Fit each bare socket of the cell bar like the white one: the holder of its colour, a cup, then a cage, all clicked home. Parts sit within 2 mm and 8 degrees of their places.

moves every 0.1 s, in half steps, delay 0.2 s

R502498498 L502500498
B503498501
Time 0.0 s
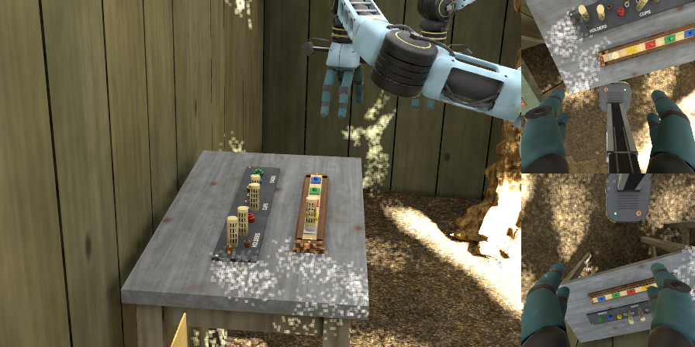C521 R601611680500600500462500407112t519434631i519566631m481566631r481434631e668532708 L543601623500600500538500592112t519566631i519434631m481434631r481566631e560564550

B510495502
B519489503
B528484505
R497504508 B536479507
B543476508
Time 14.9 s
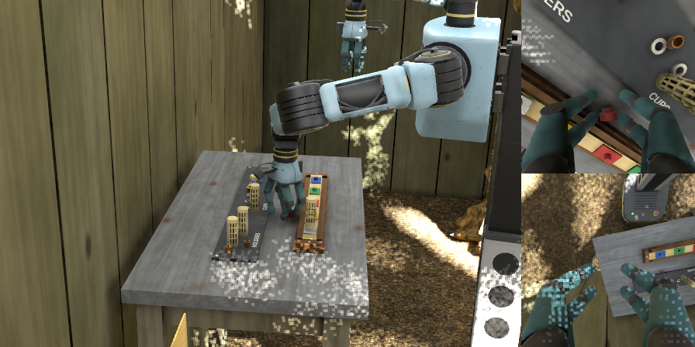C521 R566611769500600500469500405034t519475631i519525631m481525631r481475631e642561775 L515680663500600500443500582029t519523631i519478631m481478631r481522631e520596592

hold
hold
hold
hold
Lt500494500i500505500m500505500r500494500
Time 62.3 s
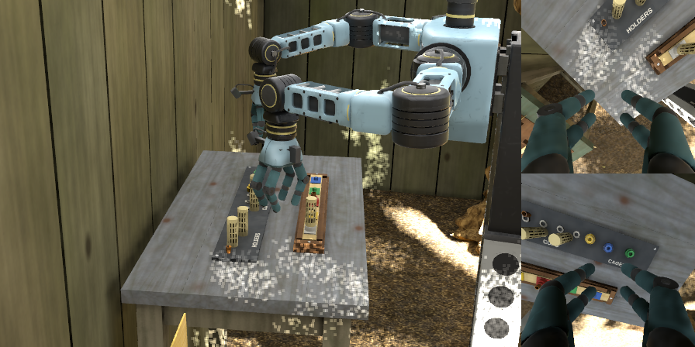C521 R502647720500600500479500598034t519475631i519525631m481525631r481475631e570582756 L509642588500600500574500568035t519525631i519475631m481475631r481525631e565582535

R504586502
R504608502
R502616502
R504600502500500502500
R504578502
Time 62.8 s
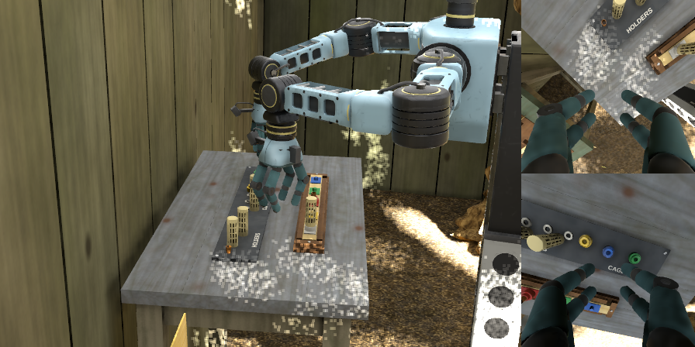C521 R502661721501600500479500598034t519475631i519525631m481525631r481475631e569587755 L509642588500600500573500568035t519525631i519475631m481475631r481525631e565582535

R504546502
hold
hold
hold
hold
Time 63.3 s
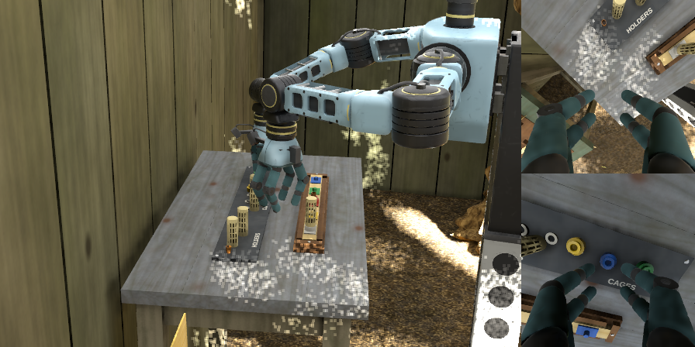C521 R502674721500600500479500598034t519475631i519525631m481525631r481475631e568595752 L509642588500600500574500568035t519525631i519475631m481475631r481525631e565582535

hold
hold
hold
hold
L504498504
R502498504
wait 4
R502508500
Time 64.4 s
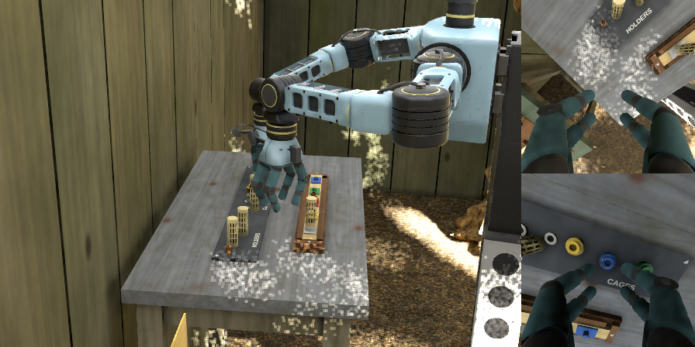C521 R502674721500600500479500598034t519475631i519525631m481525631r481475631e568595752 L509642588500600500574500568035t519525631i519475631m481475631r481525631e565582535

R502518500
R502528500
R502530502
R502528502
R502520502
R502512502
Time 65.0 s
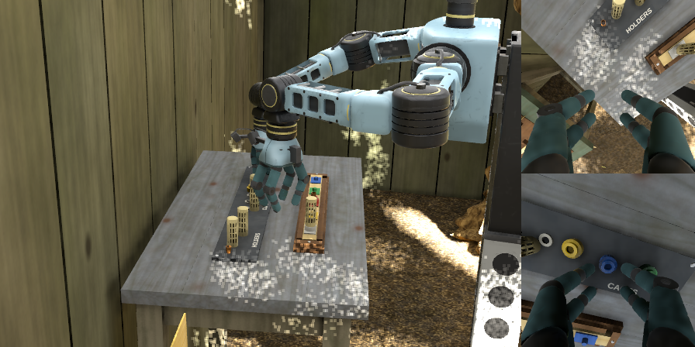C521 R502678721500600500479500598034t519475631i519525631m481525631r481475631e568597751 L509642588500600500573500568035t519525631i519475631m481475631r481525631e565582535

hold
hold
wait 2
Rt500506500i500494500m500494500r500506500
Ri500495500m500495500r500505500
Rt500505498i500493498m500493498r500507498
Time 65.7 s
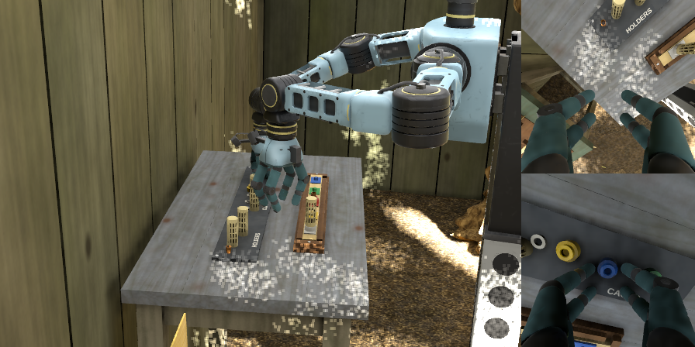C521 R502680721500600500479500598034t519475631i519525631m481525631r481475631e568598750 L509642588500600500573500568035t519525631i519475631m481475631r481525631e565582535

Rt500506498i500490497m500490497r500510497
Rt500506498
hold
hold
Rm500499500
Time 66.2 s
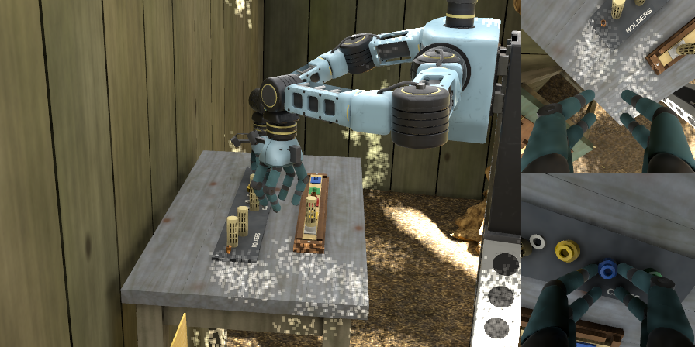C521 R502681721500600500479500598023t519480630i519519630m481515629r481485629e568598750 L509642588500600500573500568035t519525631i519475631m481475631r481525631e565582535

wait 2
R504482502
R510464501
R528444500
R552436497
R582440495
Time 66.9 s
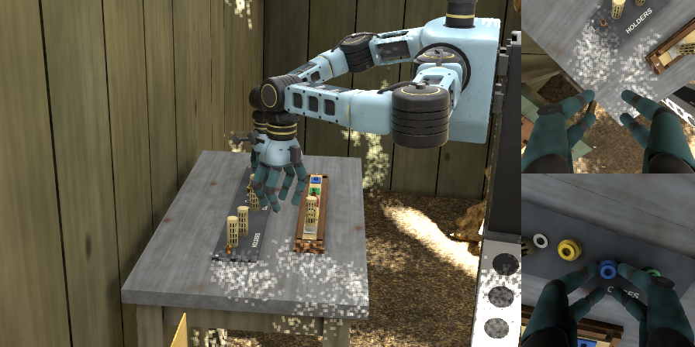C521 R503677721500600500479500598022t519481630i519519630m481512629r481488628e569595752 L509642588500600500573500568035t519525631i519475631m481475631r481525631e565582535

R608448493
R628464491500502498500
R636480490
R634498490500500496500
R626514491500500496500
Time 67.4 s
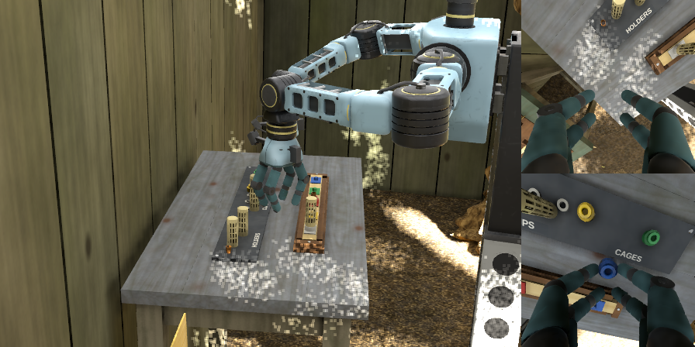C521 R518667719499600501479499598022t519481630i519519630m481512629r481488628e577590763 L509642588500600500573500568035t519525631i519475631m481475631r481525631e565582535

R598528493
R568534496500500496500
R538526499
R518516498
L502498500
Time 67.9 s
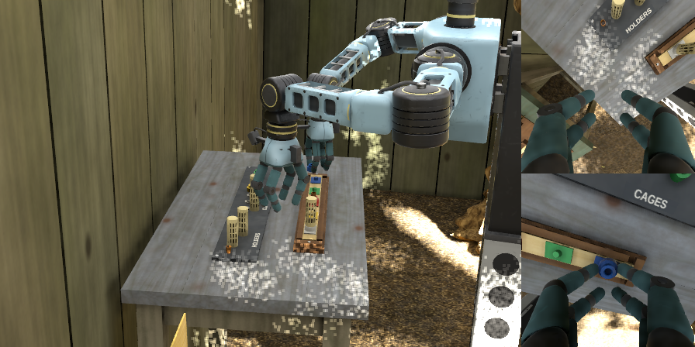C521 R541671718500600501479499598022t519481630i519519630m481512629r481488628e589591772 L510641588500600500573500568035t519525631i519475631m481475631r481525631e565582535

hold
hold
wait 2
R502500502
R502504500
R502506500
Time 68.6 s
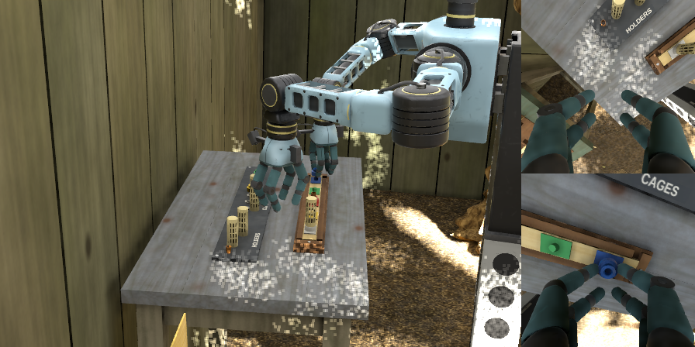C521 R542672717501600501479500598022t519481630i519519630m481512629r481488628e589591772 L509641588500600500573500568035t519525631i519475631m481475631r481525631e565582535

R502506500500500498500
R502506502
R502506502
hold
hold
